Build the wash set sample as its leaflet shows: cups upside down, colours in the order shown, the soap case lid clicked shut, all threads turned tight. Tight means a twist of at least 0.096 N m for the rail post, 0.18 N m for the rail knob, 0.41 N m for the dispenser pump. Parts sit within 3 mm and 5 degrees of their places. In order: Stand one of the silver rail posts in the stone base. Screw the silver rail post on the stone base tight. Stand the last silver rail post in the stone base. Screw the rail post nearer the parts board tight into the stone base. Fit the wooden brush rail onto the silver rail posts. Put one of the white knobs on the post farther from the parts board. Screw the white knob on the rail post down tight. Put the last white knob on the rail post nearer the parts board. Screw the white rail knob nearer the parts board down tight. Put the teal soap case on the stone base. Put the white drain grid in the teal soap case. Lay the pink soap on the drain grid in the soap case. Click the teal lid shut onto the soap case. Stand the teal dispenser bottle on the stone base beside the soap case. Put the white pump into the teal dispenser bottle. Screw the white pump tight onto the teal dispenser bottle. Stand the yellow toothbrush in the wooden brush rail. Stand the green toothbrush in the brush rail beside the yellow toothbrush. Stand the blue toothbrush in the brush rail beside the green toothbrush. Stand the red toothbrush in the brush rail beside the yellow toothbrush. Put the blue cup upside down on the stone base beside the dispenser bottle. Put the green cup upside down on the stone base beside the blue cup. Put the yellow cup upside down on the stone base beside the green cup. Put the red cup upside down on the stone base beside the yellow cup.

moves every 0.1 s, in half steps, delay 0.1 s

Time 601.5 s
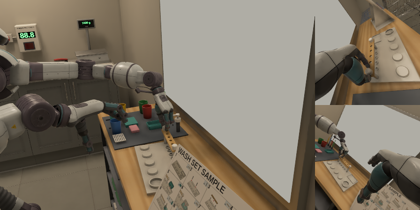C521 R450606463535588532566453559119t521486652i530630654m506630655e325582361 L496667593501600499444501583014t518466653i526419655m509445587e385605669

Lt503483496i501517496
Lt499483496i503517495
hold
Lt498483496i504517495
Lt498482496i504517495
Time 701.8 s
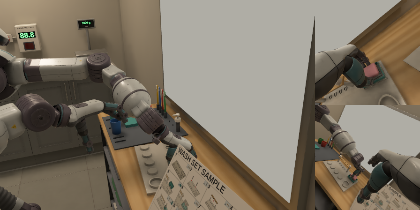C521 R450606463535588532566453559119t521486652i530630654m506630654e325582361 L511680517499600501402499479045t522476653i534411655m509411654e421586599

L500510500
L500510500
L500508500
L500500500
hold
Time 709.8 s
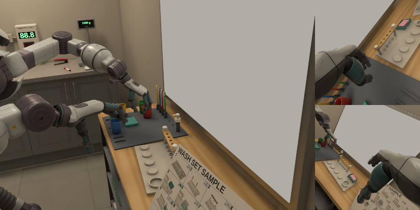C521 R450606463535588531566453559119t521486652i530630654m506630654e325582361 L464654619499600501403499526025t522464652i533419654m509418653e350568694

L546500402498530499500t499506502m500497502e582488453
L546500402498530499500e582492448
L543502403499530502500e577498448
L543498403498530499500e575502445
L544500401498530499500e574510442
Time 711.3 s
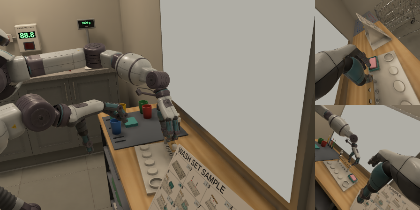C521 R450606463535588531566453559119t521486652i530630654m506630654e325582361 L500654539499600500456500590030t521467653i534417654m509417655e409579640

L540522408498530499500e542544387
L533542425498524499500
L525554445501518498500
L514554469501512498500
L508542484501508498500
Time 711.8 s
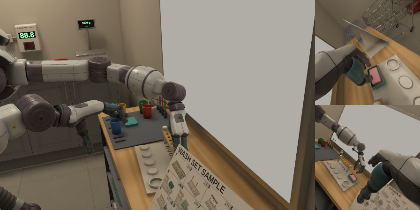C521 R450607463535588531566453559119t521486652i530630654m506630654e325582361 L509664518499600500478500598030t521467653i534417654m509417655e419592612

L506542492501506498500
L502546492e501524480
L502544496500502500500e498520487
L501534498e498518490
L501520498e498510495
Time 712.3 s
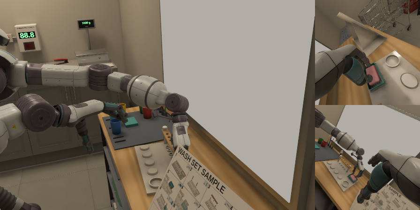C521 R450606463535588532566453559119t521486652i530630654m506630654e325582361 L511675517499600500482500598030t521467653i534417654m509417655e419600604

hold
hold
hold
hold
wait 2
L500502500498500499500
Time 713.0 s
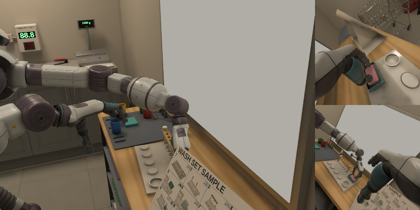C521 R450606463535588532566453559119t521486652i530630654m506630654e325582361 L511677516500600500482500598030t521467653i534417654m509417655e419601604

L500506500
L500508500497500496500
L500508500
L500510500497500496500
L501512498
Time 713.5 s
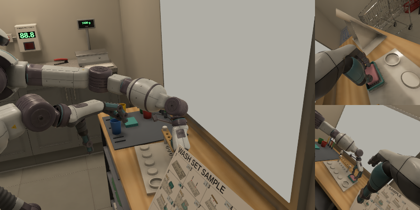C521 R450606463535588532566453559119t521486652i530630654m506630654e325582361 L511678516502600499482502598030t521467653i534417654m509417655e419602605

L500512500498500499500
L500510500
L500508500
L500500500
hold
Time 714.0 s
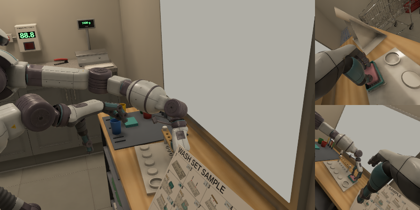C521 R450606463535588532566453559119t521486652i530630654m506630654e325582361 L511680516503600498482503598030t521467653i534417654m509417655e419604605

Lt501500500
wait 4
L500502500
L500504500
hold
hold
L500506500
hold
L500504500498498499500
L500504500498496499500
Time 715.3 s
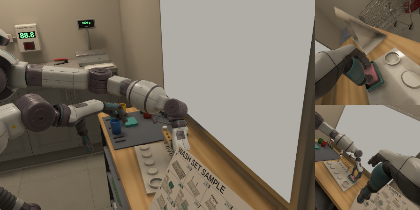C521 R450606463535588532566453559119t521486652i530630654m506630654e325582361 L511680516503600498482503598030t521467653i534417654m509417655e419604605

L499504502500496500500
L501504503500494500500
hold
L499504502498496499500t500501500
L499504502500494500500
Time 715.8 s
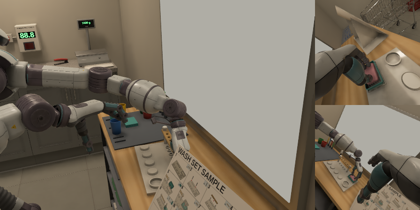C521 R450606463535588532566453559119t521486652i530630654m506630654e325582361 L511680517503600498479503598030t521467653i534417654m509417655e418604607

Lt501501500
Lt501502500
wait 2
Lt501502501
L500504500502500501500
L500506500504500502500
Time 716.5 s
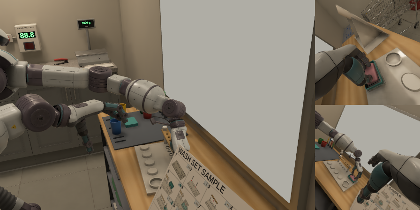C521 R450606463535588532566453559119t521486652i530630654m506630654e325582361 L511680517503600498476503597030t521467653i534417654m509417655e418603608

L501506498505500503500t501502501
hold
L500506500503500499500
L501504503501498498500t502502500
L501504503500496500500
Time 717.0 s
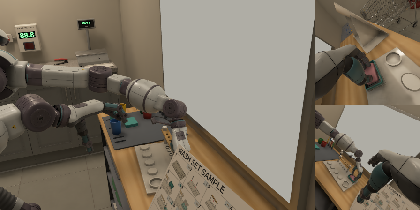C521 R450606463535588532566453559119t521486652i530630654m506630654e325582361 L511680516502600502476499597030t521467654i534417654m509417655e419602606

L501504503t501501500
L501504503500496500500i500500501
L501504503500496500500
L501504503500496500500
L503504504500496500500t499499500
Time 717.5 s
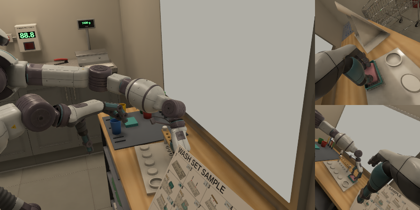C521 R450606463535588532566453559119t521486652i530630654m506630654e325582361 L511680517502600501473499596032t522469654i534417655m509417655e419602607

hold
L501504503503498499500
L501504503
L501504503500498500500
hold
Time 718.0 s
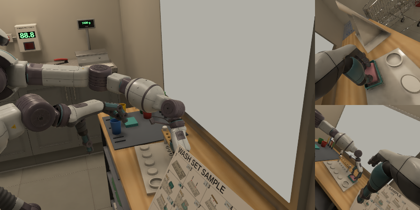C521 R450606463535588532566453559119t521486652i530630654m506630654e325582361 L511680517502600502471499596031t521468654i534417655m509417655e419601608

hold
hold
Li500500499
L502504501498500499500
hold
L501504503498500499500
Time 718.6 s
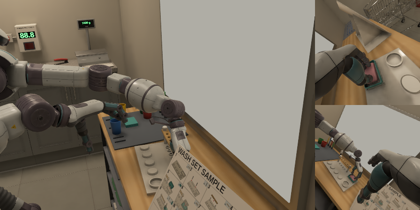C521 R450606463535588532566453559119t521486652i530630654m506630654e325582361 L511680517502600500470500595031t522468654i534417654m509417655e418602608

hold
hold
L503506499498498499500
L502506501498496499500t499500500
L502504501500496500500
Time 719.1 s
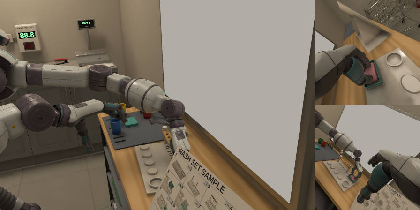C521 R450606463535588532566453559119t521486652i530630654m506630654e325582361 L511680517502600500470501595030t522467653i534417654m509417655e418602609

L502504501500494500500
hold
L501506503498496499500
L502506501498496499500
L502506501500496500500
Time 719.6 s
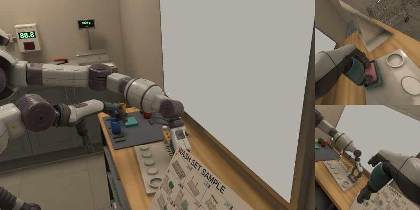C521 R450606463535588532566453559119t521486652i530630654m506630654e325582361 L511680517502600500466501594030t521467653i534417654m509417655e418601610

hold
Lt500501500
hold
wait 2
L500506500501500498500
hold
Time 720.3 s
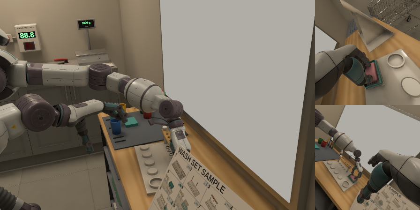C521 R450606463535588532566453559119t521486652i530630654m506630654e325582361 L511680517502600500464501593030t521467653i534417654m509417655e418601610

L502508501500500500500
hold
hold
Li500500501
L499508502500500500500
hold
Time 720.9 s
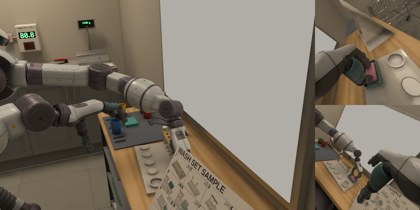C521 R450606463535588532566453559119t521486652i530630654m506630654e325582361 L511680517502600501464500593030t521467653i534417654m509417655e418600610

L502508501502500501500
hold
hold
hold
L501508503502498501500
L501508503502496501500
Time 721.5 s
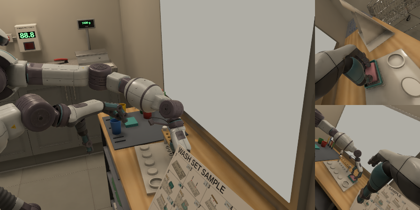C521 R450606463535588532566453559119t521486652i530630654m506630654e325582361 L511680517502600501464500593030t521468653i534418655m509417655e418601610

L501508503503494499500i500499500
hold
L501508503502496501500i500498500
L501508503500494500500
L501508503501494498500
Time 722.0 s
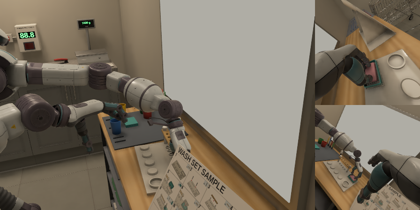C521 R450606463535588532566453559119t521486652i530630654m506630654e325582361 L511680517501600501461499592030t521468653i534417654m509417655e418600610

L501508503503496499500
Lt501500500
hold
hold
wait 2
L503508504500498500500i500498501
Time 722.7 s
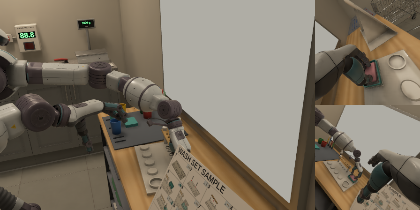C521 R450606463535588532566453559119t521486652i530630654m506630654e325582361 L511680518502600502458499591030t521467653i534417654m509417655e418599611

hold
hold
hold
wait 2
L501506503501496498500
L501508503501494498500
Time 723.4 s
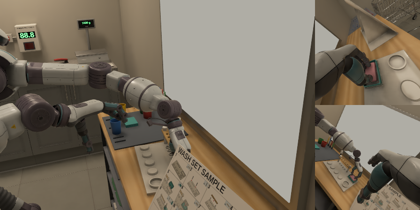C521 R450606463535588532566453559119t521486652i530630654m506630654e325582361 L511680518502600501457500590030t522467653i534417655m509417655e418599611

L502508501502492501500
L502508501502492501500
L502506501503492499500
L503508504501492498500
L501508503500494500500
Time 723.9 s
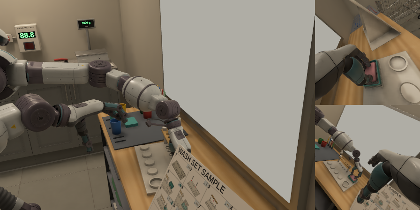C521 R450606463535588532566453559119t521486652i530630654m506630654e325582361 L511680518502600501451500587030t522467653i534417655m509417655e418597613

L501508503502496501500
Li499499500
Lt499500500
hold
hold
L502496501
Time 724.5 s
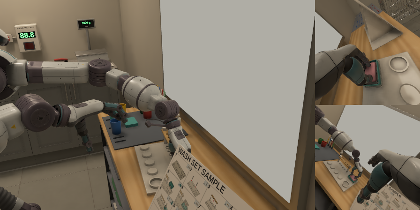C521 R450606463535588532566453559119t521486652i530630654m506630654e325582361 L511680518502600501449500586030t521467653i533417655m509417655e418596613

L502490501i500499501
L500484500i501500500
L498484499i501501500
L500488500
hold
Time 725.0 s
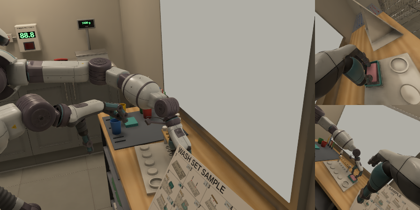C521 R450606463535588532566453559119t521486652i530630654m506630654e325582361 L511677518502600502449499586030t521467653i534416655m509417655e418594614

hold
hold
L500492500t500503500i500497500m500497500
L499480502t500507500i500494500m500493500
L498464504t500510500i500491500m500490500
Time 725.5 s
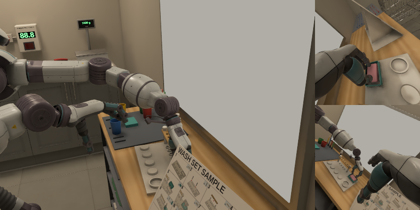C521 R450606463535588532566453559119t521486652i530630654m506630654e325582361 L511676518502600502449499586033t521469653i534415655m509415655e418594614

L496456507t501511500i500490500m500489500e496470516
L495456509t501511500i500489500m500489500e495468518
L494460511t500511500i500489499m500490499e494474520
L489460521t500511500i500489499m500490499e491472529
L484452539500502500500t500512500i500489500m500489500
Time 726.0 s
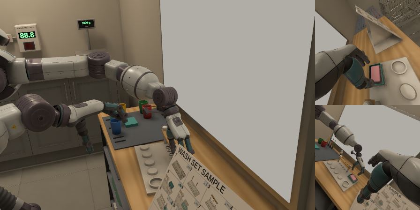C521 R450607463535588532566453559119t521486652i530630654m506630654e325582361 L510665520502600502449499586067t521485653i534398655m509398654e418587618

L472456565
L461472586499504502500e467484587
L457484597499504502500e459488594
L454498600499504502500e456496592
L454502600499504502500e448504593
